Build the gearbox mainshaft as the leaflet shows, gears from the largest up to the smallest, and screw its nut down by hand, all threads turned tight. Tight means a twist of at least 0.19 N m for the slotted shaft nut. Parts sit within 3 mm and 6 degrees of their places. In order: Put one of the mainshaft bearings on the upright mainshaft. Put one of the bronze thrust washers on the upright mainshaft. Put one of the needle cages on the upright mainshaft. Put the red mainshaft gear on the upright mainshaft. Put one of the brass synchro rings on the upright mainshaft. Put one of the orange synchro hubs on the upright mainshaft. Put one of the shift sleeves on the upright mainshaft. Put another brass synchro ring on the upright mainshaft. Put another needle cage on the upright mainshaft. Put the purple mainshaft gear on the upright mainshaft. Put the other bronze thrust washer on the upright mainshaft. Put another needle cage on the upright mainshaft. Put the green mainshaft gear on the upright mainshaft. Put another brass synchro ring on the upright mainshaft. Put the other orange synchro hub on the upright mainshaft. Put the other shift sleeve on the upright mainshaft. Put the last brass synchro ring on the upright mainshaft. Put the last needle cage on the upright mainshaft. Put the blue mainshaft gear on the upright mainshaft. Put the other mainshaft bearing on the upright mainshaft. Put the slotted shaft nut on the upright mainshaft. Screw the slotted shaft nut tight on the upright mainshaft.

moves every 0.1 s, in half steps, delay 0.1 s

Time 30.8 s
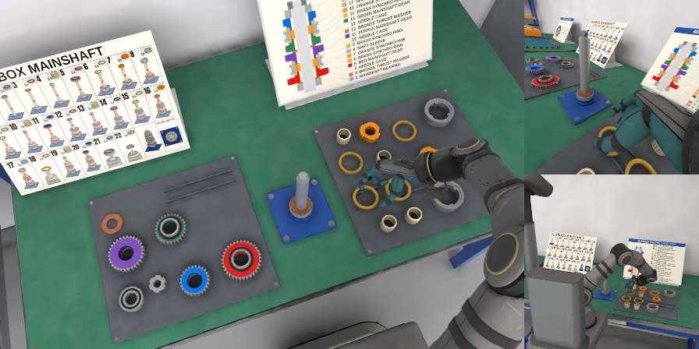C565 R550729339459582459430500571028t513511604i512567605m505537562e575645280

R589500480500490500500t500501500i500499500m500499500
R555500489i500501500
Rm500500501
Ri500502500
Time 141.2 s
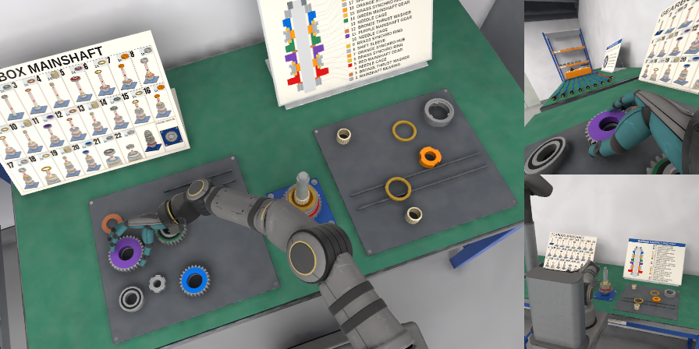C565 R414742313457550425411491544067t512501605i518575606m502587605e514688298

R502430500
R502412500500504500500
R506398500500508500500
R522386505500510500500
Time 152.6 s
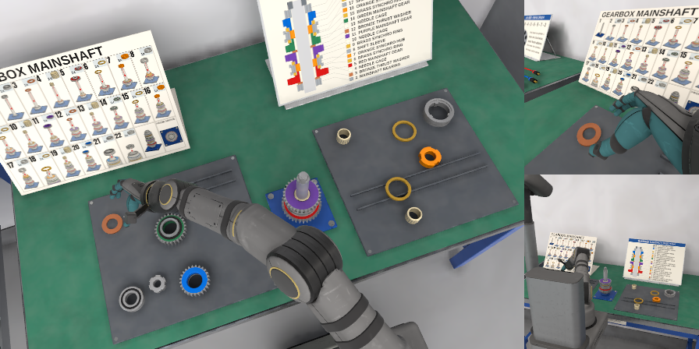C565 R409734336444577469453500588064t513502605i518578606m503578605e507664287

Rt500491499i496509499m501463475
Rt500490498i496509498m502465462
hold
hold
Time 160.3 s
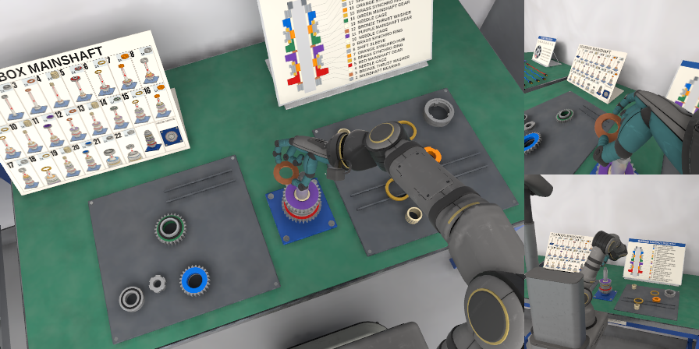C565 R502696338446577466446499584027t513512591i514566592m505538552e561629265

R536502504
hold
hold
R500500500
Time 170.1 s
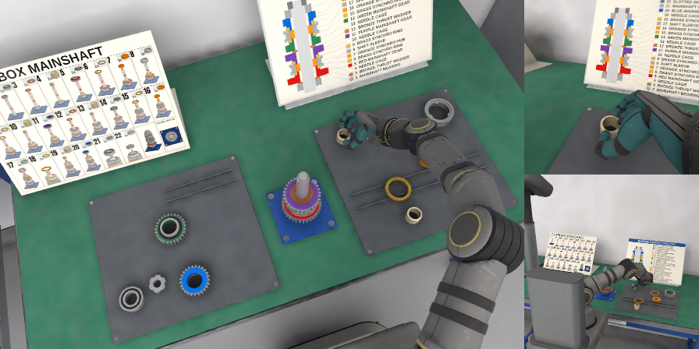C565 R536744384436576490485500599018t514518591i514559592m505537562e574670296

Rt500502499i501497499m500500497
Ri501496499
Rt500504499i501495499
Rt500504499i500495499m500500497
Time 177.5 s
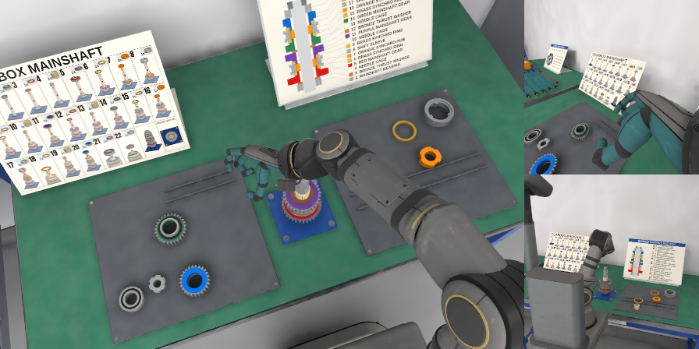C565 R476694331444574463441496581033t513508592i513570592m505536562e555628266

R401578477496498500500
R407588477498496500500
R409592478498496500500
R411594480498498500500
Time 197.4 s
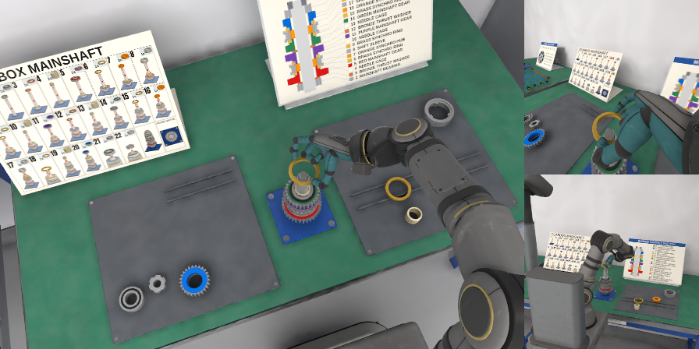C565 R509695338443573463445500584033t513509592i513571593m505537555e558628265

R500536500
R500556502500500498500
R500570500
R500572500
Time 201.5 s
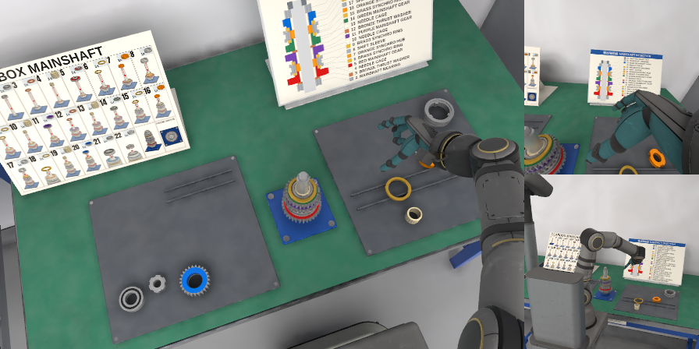C565 R549691349438578504510503599053t513495604i513584605m505537563e554624253

R587500518500542498500
R585500520500542498500
R587502520498542498500
R587502520498544496500
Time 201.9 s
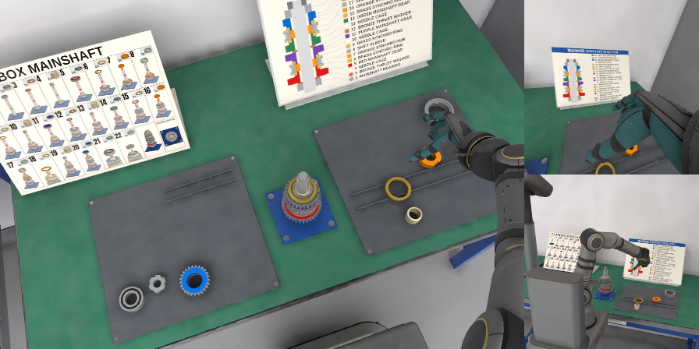C565 R565691353442579520536502593053t513495604i513584605m505537563e555624253

R587506520500544496500
R585516520500542496500
R575538518500542498500
R561560515500542498500
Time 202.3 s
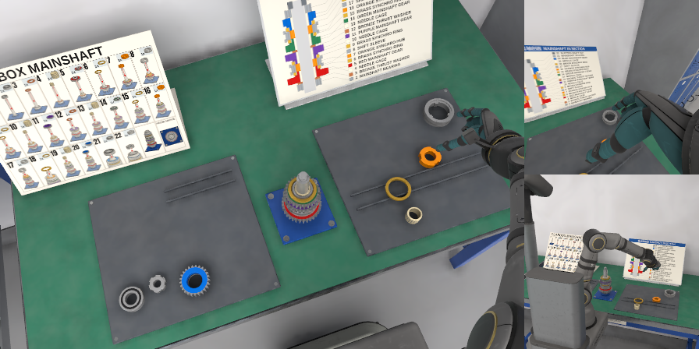C565 R581692356451580534560502580053t513495604i513584605m505537563e557625254

R542584510500542496500e537514522
R520602505498542496500e559522517
R506614500498542496500e587536512
R498618498498542498500e601552519
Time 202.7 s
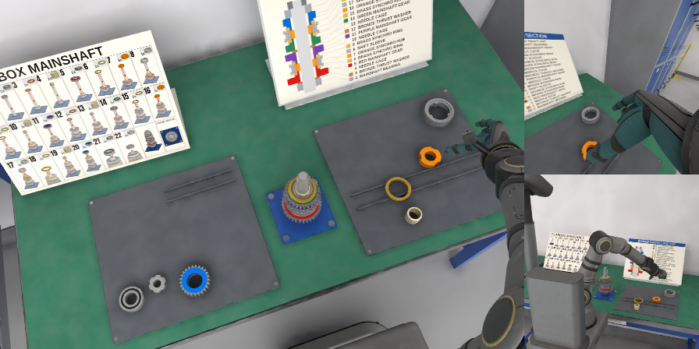C565 R591706359463581546578501562053t513495604i513584605m505537563e564627258

R494612500500536498500
R494598500502528498500
R496574500502516498500
R498542500500508498500
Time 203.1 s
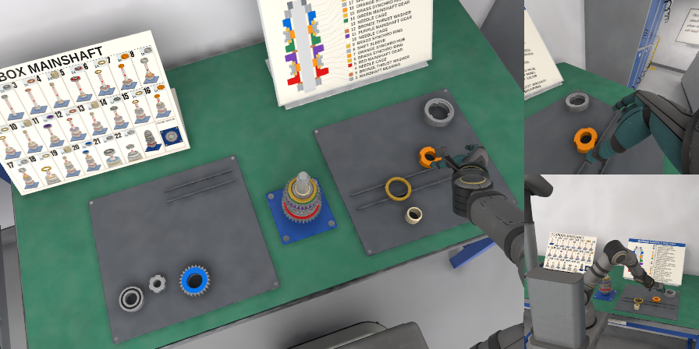C565 R591726359475581552591501542053t513495604i513584605m505537563e581637263

hold
hold
R500500500500500500500
hold
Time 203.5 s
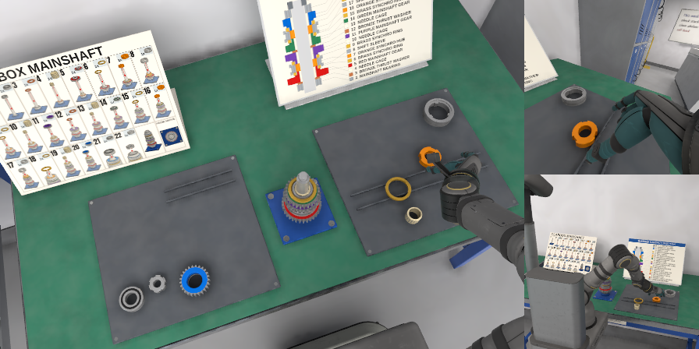C565 R591732359477581553592500539053t513495604i513584605m505537563e584641265

hold
hold
Rt500499500i500501500
Rt500497499i500503499
Rt500496499i500504499
Rt500496499i500504499
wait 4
R498512510t500509501i500496501
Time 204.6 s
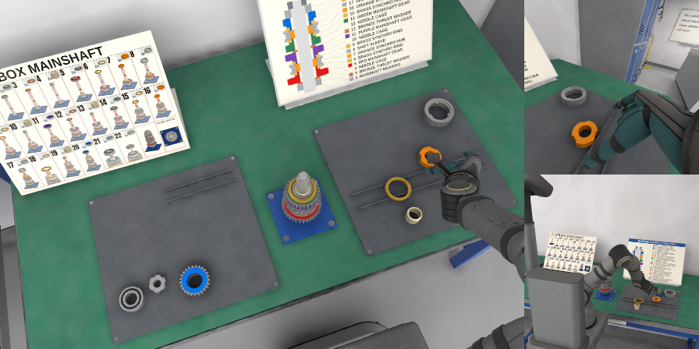C565 R591732359477581553592500539060t513490603i513589604m505537563e584641265

R493524518500498500500i500490501
R491536526500494500500t500508501i500490501
R489540529500494500500t500506500
R489540529500494500500t500503500
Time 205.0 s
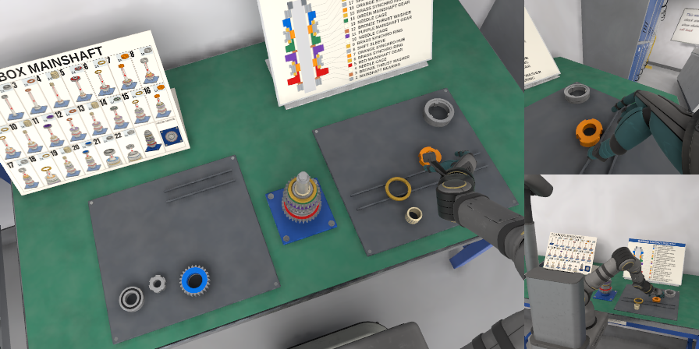C565 R589736362476581553591500541047t513499604i513579605m505537563e586644268

R487538529t500509501i500493501m500500499
R489534523t500502500i500497500
R491528520t500507500i500492500m500500499
R493520514t500498500i500502500m500500501
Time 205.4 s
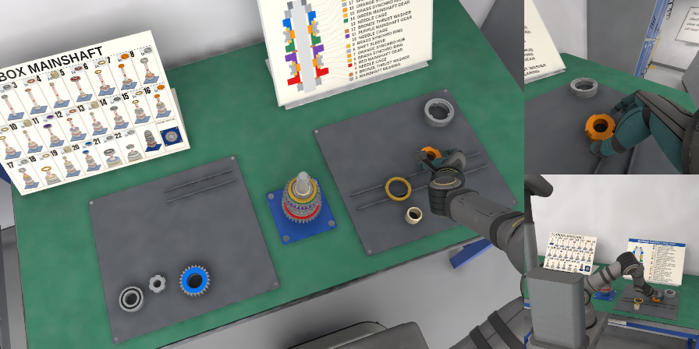C565 R587743367475581552590500543038t513504605i513574606m505537562e588651274

R496514510t500498500m500500501
R498508506i500504500
hold
hold
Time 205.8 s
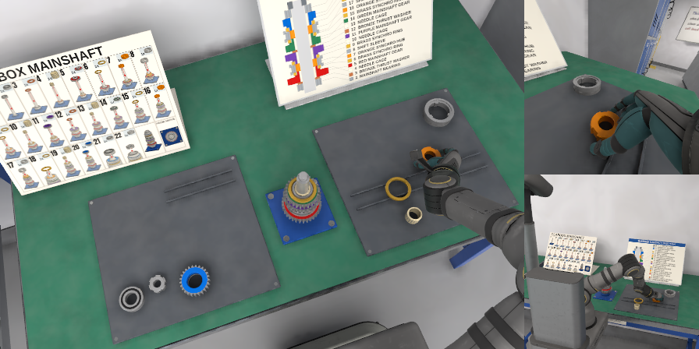C565 R587745368475581552590500543040t513503605i513576606m505537563e588654276

Rt500501500i500499500
Rt500503500i500496500
hold
Rt500503500i500496500
Rt500503500i500496500
Ri500496500
Rt500503500i500496500
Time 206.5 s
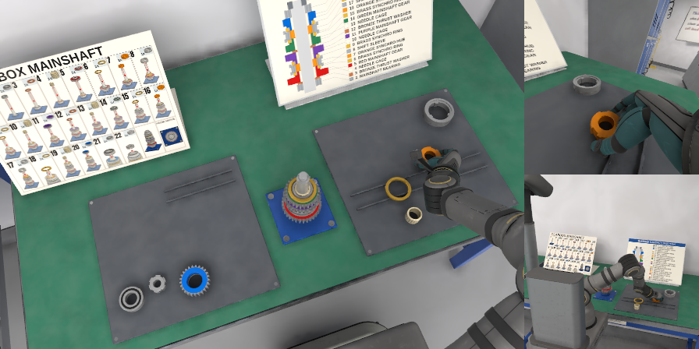C565 R587745368475581552590500543034t513507605i513570606m505537563e588654276

Rt500503500i500501500
Rt500503500i500501500
Rt500503500
Rt500502500i500497500
Rt500508499i501491499m500500498
Rt500514498i501485498m500500497
Rt501516498i502484498
Rt501518497i502483497m500500497
Ri502482497m500500497
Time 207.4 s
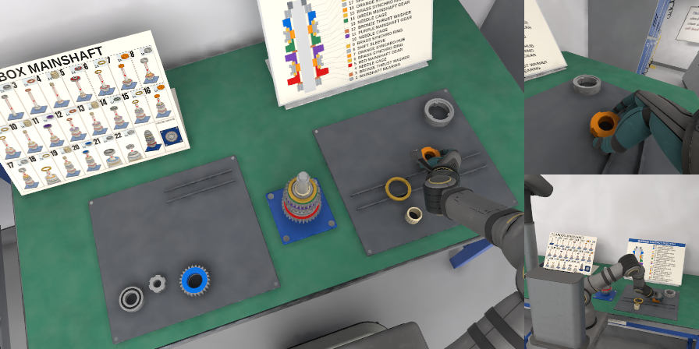C565 R587746368475581552590500543029t513511604i513568605m505537560e588654276

hold
Rm500500497
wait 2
R498482500m500500498e500490492
R492464498500498500500
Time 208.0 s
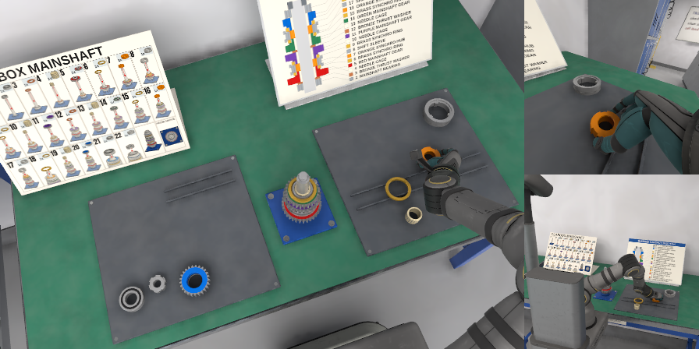C565 R587746368475581552590500543029t513511604i513568605m505537556e588654276

R482446493500494500500
R469436488500488500500m500501498
R453432484500476500500
R441432479500466500500
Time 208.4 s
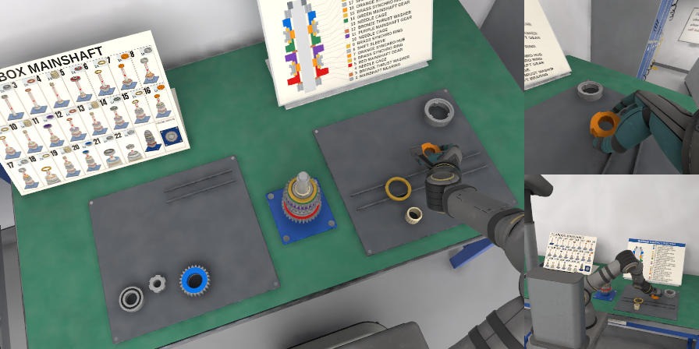C565 R584737367473581552589500546029t513511604i513568605m505537554e586648273

R437438477500460500500
R439442475500458500500
R441448477500456500500
R445450479500456500500
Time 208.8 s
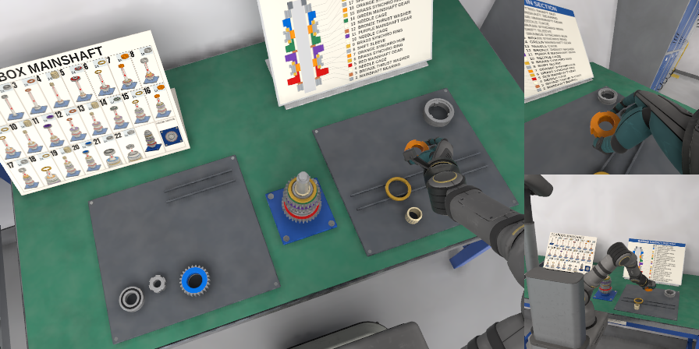C565 R573726363462581545576500565029t513511604i513568605m505538553e581638265

R447454481500456500500
R449454483498458502500
R449454483498458502500
R451454484500456502500t503517497i501483497
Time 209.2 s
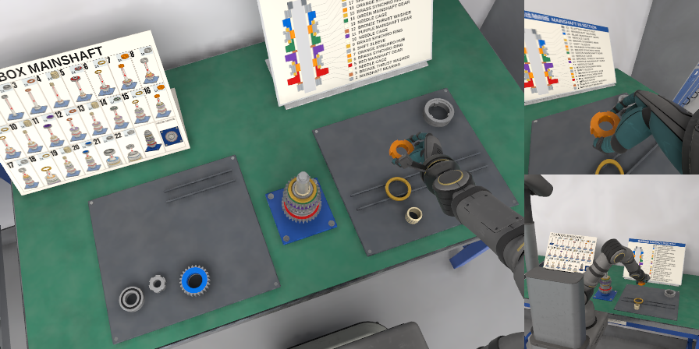C565 R562717359452581533556500583029t512511604i513568605m505538553e578633259

R451456484500456500500
R453456486500456500500
R451456486500458500500e494496490
R451456486500458502500e494498494
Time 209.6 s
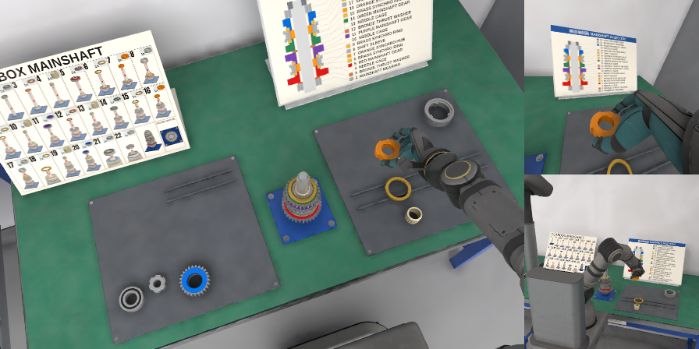C565 R553710356445582518532500595029t514511604i513568605m505538553e577632255

R451458484500458502500e496498498
R451456486500456502500e498498502
R449456485500456502500
R447456483500458502500
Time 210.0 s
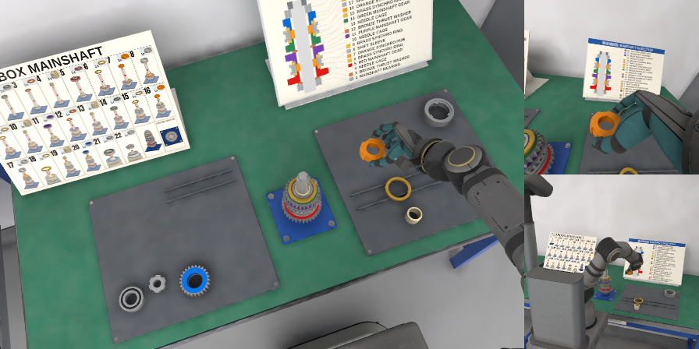C565 R544702352442581503506500600029t514511604i512568605m505538553e576631254

R443458481500458500500
R439462481500458500500
R431470479500458500500t500517497
R425480476500458502500
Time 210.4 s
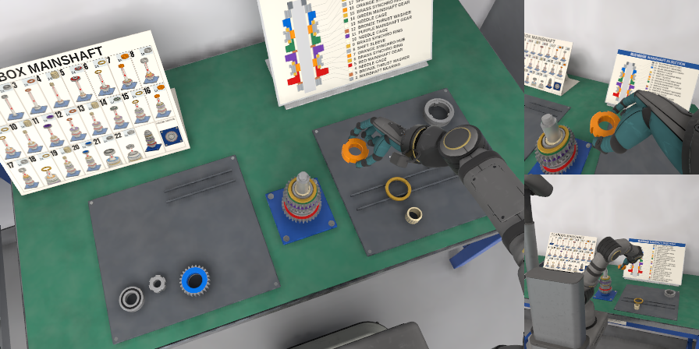C565 R533694348443581487479500598029t514511604i512568605m505538553e575631256

R417492472500458502500
R411502470500460500500
R419508472500468500500
R431508477500478500500
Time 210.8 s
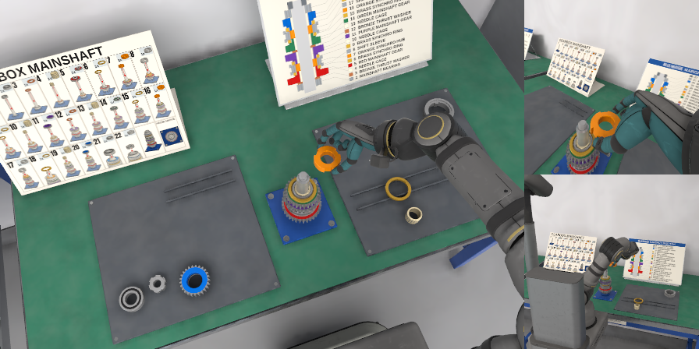C565 R519692343448581473454500589029t513511604i512568605m505538553e575633261

R459506484
R480502493
hold
R500498500
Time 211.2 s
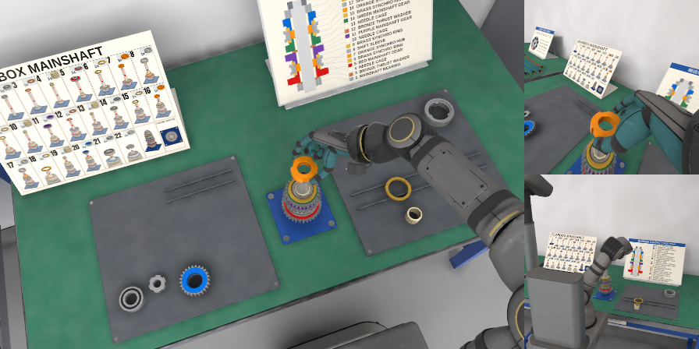C565 R510694339451581468446500584029t513511604i512568605m505538553e574633263

hold
R502500500
R502512500
R502524500
R500532498
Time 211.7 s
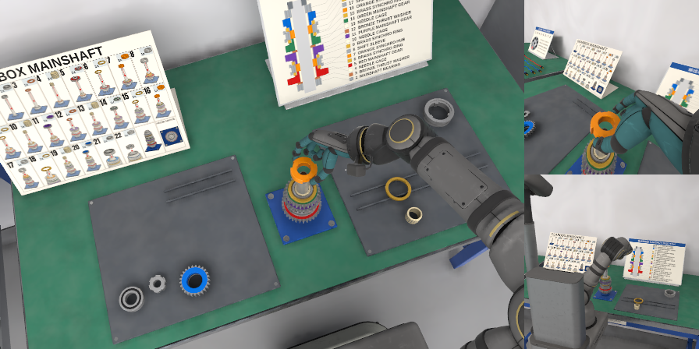C565 R510695339451581468446500584029t513511604i512568605m505538553e574633264

R500534500
R500538500
R500542500
R500550500
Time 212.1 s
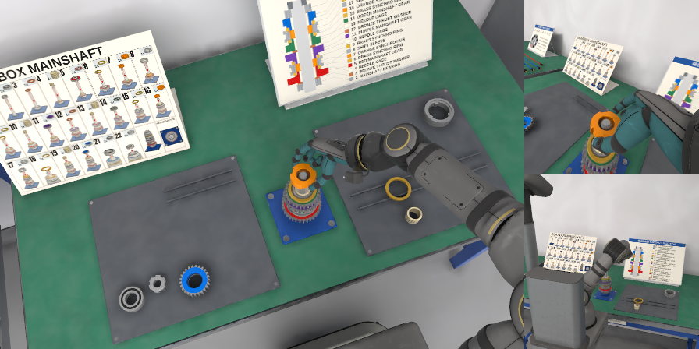C565 R510702339451581468446500584029t513511604i512568605m505538553e576635266

R500554502
R502550500
R500538500
R502522500
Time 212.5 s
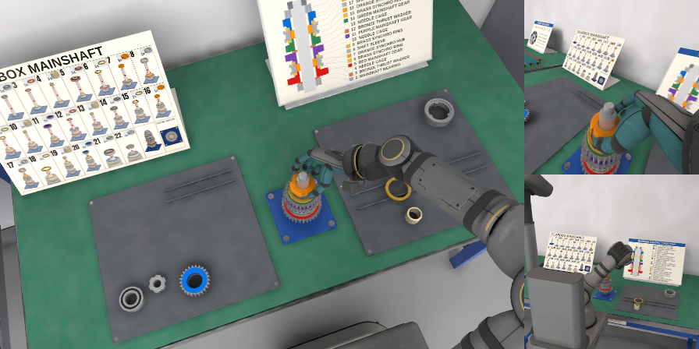C565 R510711339451581468446500584029t513511604i513567605m505538553e579639270

hold
hold
hold
R500500500t501513499i501487499
Rt500504500i500496500
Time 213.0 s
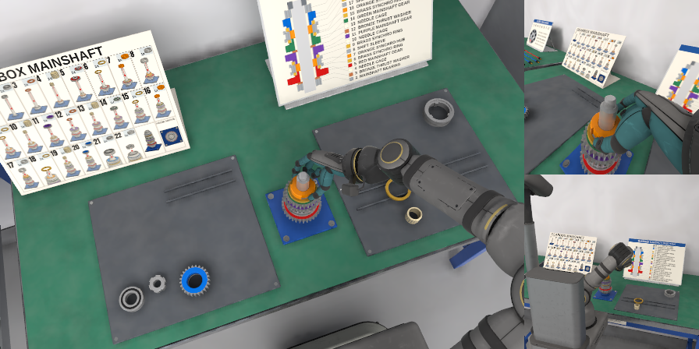C565 R510713339451581468446500584029t513511604i513567605m505538553e580641271

Rt500499500i500501500
Rt500499500i500501500
Rt500498500i500502500
Rt500498500i500502500
Rt500494500i500505500m500500501
Rt500496500m500499505
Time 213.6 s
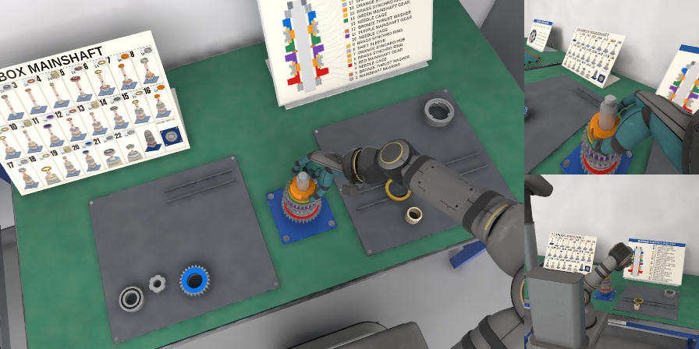C565 R510713339451581468446500584034t513508604i512571605m505538553e580641271

Ri500503500m500498506
Rm500499506
Rm500500505
hold
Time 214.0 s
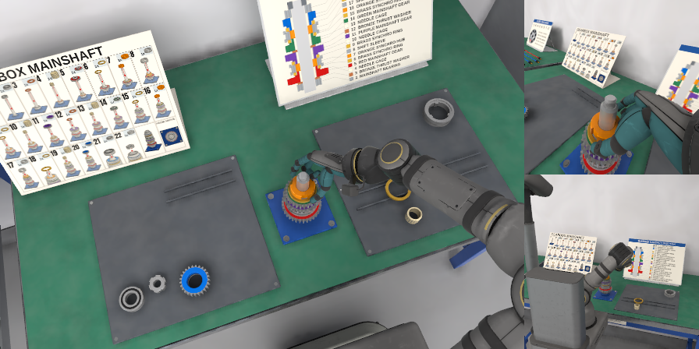C565 R510713339451581468446500584038t513504604i512574605m505536559e580641271

hold
R513480511m500500501
R529462521t500497500i500503500m500500501
R556458537500508500500t500492500i500508500
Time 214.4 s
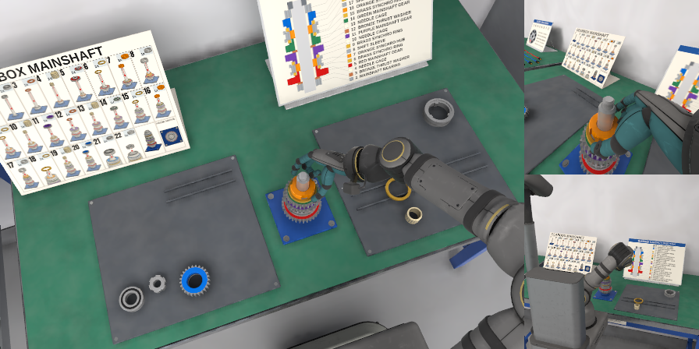C565 R511711340451581468446500584039t513504604i512574605m505536562e580640271

R580468550500516500500t500489500i501511500
R599490559500526500500i501509499
R609510561500534500500t500495499
R611524562500538500500
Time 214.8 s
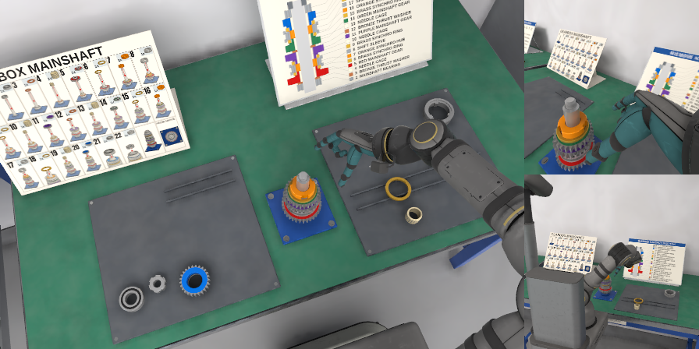C565 R526707349448581474455500590055t513493604i513586605m505536562e581640269

R611530560500540500500t500499500
R607530557500542500500
R603530555500544500500
R599530555500544500500
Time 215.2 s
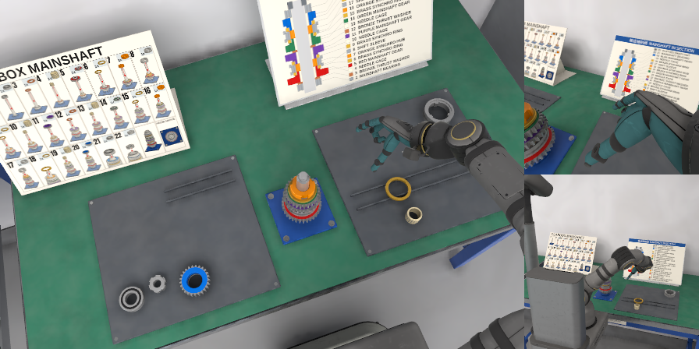C565 R546712360443581488479500598057t513492604i513586604m505536562e585644269

R598530553500544498500
R598530553500542498500
R598530553500542498500
R599530555500544500500
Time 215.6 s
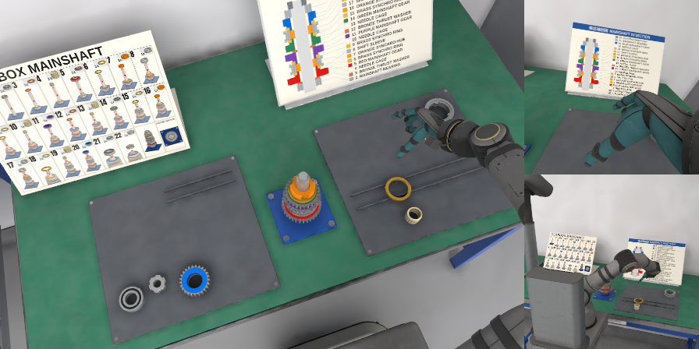C565 R564717370441581503506501600057t513492604i513586604m505536562e587647271

R599530555502544498500
R603532557502542498500
R605532559500540498500
R607532561500538500500
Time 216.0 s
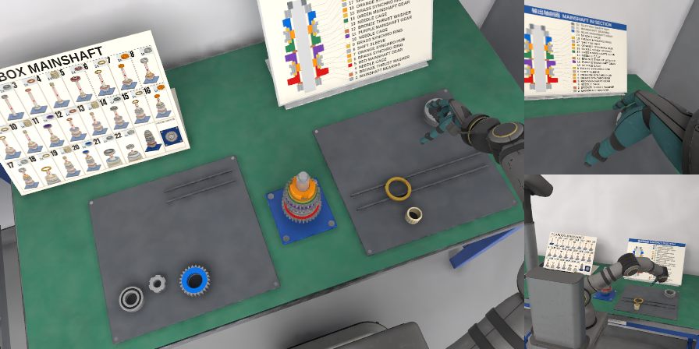C565 R583723381444581519532500595057t513492604i513586604m505536562e588653276

R603532561500536498500
R591528555502528498500
R574524544502518498500
R545514526
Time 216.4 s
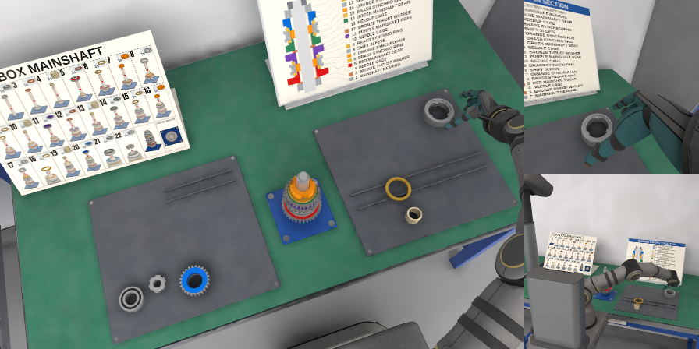C565 R601729391449581529550501586057t513492604i513586604m505536562e587663284

R519506513500504500500
hold
hold
hold
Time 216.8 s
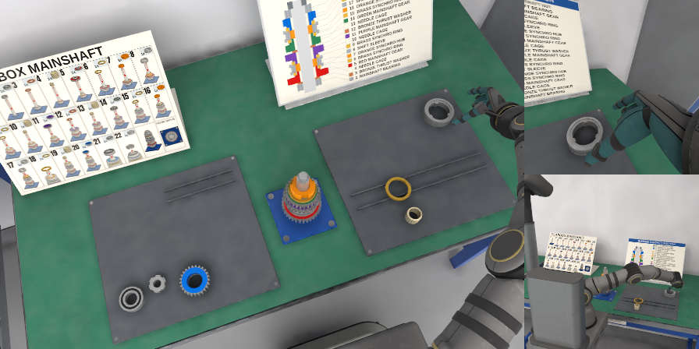C565 R605730394450581530553501585057t513492604i513586604m505536562e587669288

R490514507
R479530513
R471546521
R467548522
R469548520
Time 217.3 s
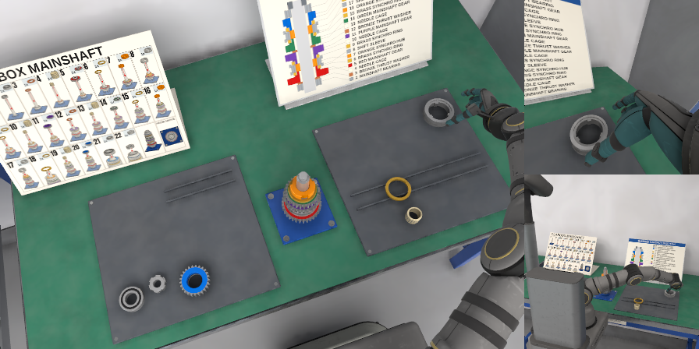C565 R603735396450581530553501585057t513492604i513586604m505536562e586672289

R473540517
R479532511
R486522507
R492512504
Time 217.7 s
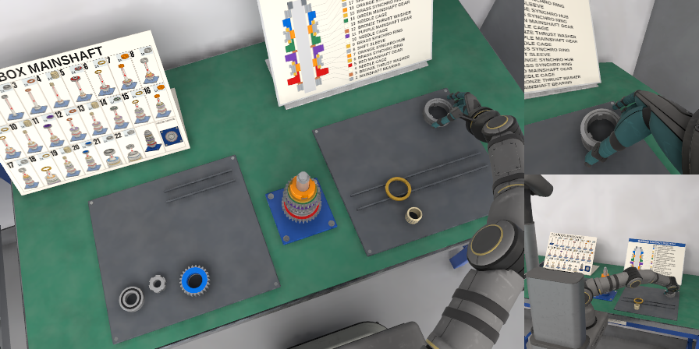C565 R598742399450581530553501585057t513492604i513586604m505536562e584678293

hold
hold
Rt500504501i500494501
Rt500506501i500492501
Rt500506500
